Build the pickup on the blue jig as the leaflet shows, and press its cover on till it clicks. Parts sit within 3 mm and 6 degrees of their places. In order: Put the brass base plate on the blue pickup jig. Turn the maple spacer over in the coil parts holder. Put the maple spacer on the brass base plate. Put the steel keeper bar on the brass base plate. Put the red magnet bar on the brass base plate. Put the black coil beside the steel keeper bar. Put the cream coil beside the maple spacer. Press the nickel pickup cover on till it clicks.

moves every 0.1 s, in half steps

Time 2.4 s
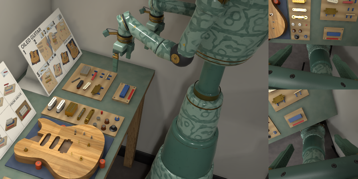C540 R546764659500600500547500588110e618709658 L509763607501600500547500588110e563709559

hold
Re501500510
Re500500528
Re499498536
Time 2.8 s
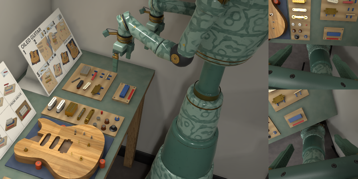C540 R546764659500600500547500588110e618709661 L509763607501600500547500588110e563709559

hold
hold
hold
hold
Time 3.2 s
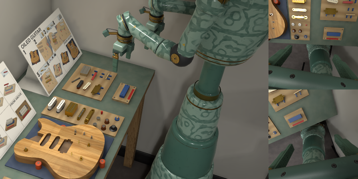C540 R546764659500600500547500588110e618709664 L509763607501600500547500588110e563709559

B501503502
B504511507
B508521514
B512530520
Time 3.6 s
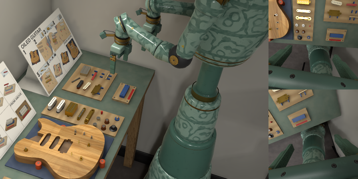C540 R540764653500600499545501589110e613709661 L504763600500600500544500590110e560709555

B515539526
B517547531
B519553535
B521557538
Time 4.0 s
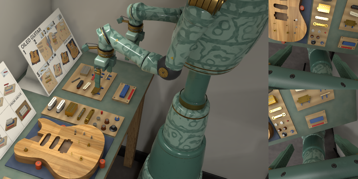C540 R518764630500600500536500593110e592709646 L488763574501600500535500594110e549709536

B522561540
B522563541
B522563541
R502498498 L502498498 B522561540
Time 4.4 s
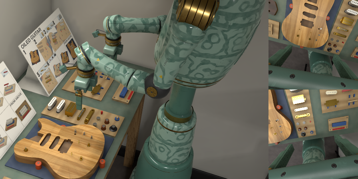C540 R494765599500600500524500597110e566709624 L471764539501600500524499597110e537709510

B521557537
B519552534
B516545530
B514537525
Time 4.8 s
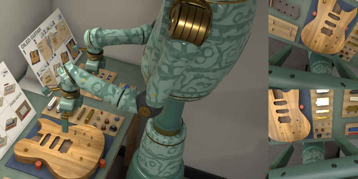C540 R479764571500600500515500599110e547709603 L462764510501600501514499599110e530709486

B511528519
B507519512
B503509505
hold
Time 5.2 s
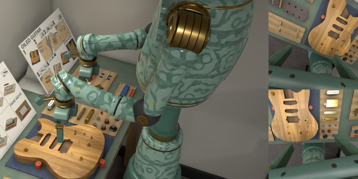C540 R474764562500600500512500599110e540709594 L459763500501600501511499599110e527709477

hold
hold
hold
hold
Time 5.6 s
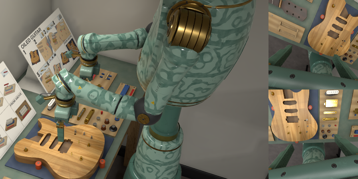C540 R474764563500600500512500599110e540709594 L459763501501600500511499599110e527709477

hold
hold
hold
hold
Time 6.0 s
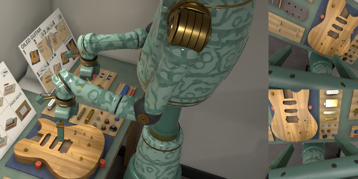C540 R475764563500600500512500599110e540709594 L460763501501600500511500599110e527709477

R504494531499502496494 L492484499501500508500
R507488564499504492500 L484468500502500516500
R510484588497506490500 L479456503503500521500
R512484603498508488500 L475448505503500525500
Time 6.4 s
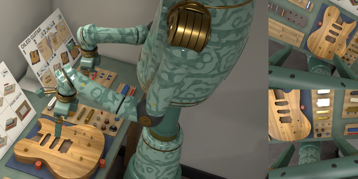C540 R476762578506600498515501599104e541709598 L456756501488599502511499599110e529710476

R514482617498510486500 L471444504502500529500
R513478623498510486500e501494549 L469440502504500531500
R514478627496508485500e494492554 L467436501505500533500
R514478629496508483500e488488553 L467434503503500533500
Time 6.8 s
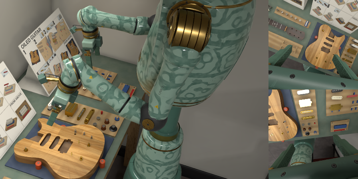C540 R479757605517598494522502598104e542708609 L449743502465594504512500599110e531710472

R514478629498510484500 L467434503503500533500
R514478627498510484500e482476568 L467434503504500531500
R514478617498508486500e485464593 L471440502504500529500
R511480609498508488500e487452603 L473444502504500529500
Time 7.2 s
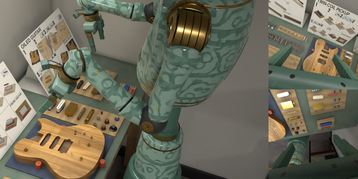C540 R481753631527596491528501596104e538703624 L442729503445583507512500599110e531710468

R511482594500508488500e489450591 L477450503503502525500
R509486576499506490500e490454569 L482460501501502518500
R506490541499504496500e495472538 L490478501503500510500
R502496512e500490512
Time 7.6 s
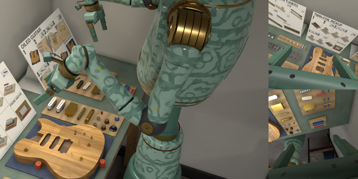C540 R483750644532594489532500595104e536694639 L439722504436577508512500599110e530709465

L500498498500500502500
hold
L502500500
hold
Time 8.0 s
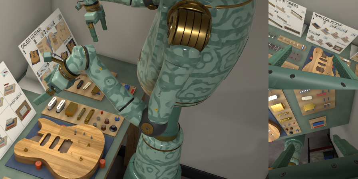C540 R483750644532594489532500595104e536694639 L439722503436576508513500599110e531709465

R500504500e499500506 L500504500
R500510500e500502516 L500512498e498512502
R500518500e501506522 L500520498e498522502
R500526500e501512520 L502526500e498528502
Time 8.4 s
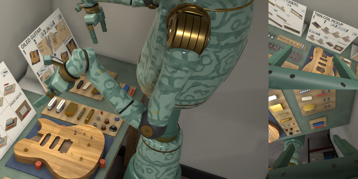C540 R483753644532594489532500595104e537695642 L439725503436576508513500599110e531712465

R502534500e501520518 L500532502e498534502
R502540500e500526516 L500540500e500540500
R500546500e498530514 L500548500e502542498
R500550500e497532510 L502552498e503542496
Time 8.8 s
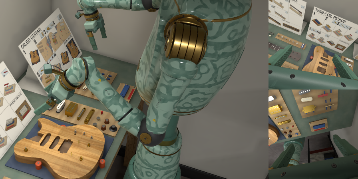C540 R483763644532594489532500595104e536700645 L439735503436576508513500599110e531720465

R500548500e499532510 L502548498e503542496
R500542500e499532510 L500542500e500542500
R500540500e499532508 L500538500e498542502
R502540500500500500500e499534508 L500540500e498542500
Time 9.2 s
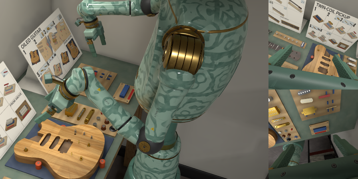C540 R483773644532594489532500595104e536707647 L439745503436576508513500599110e531729464

R502540500e499534508 L500542500e500542500
R500538500e499534508 L500540500e500542502
R500540500e499534506 L502540500e500542500
R500540500e499534506 L502540500e498542500
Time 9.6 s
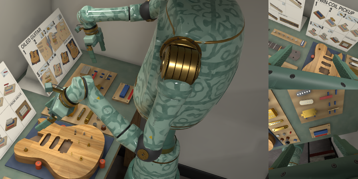C540 R483782644532594489532500595104e536715649 L439754503436576508513500599110e531738464

R500542500e499536506 L500542498e500542500
R500540500e499536506 L500540498e498542502
R500542498e499536506 L500542500e500542500
R500540500e499534506 L500540500e498542502
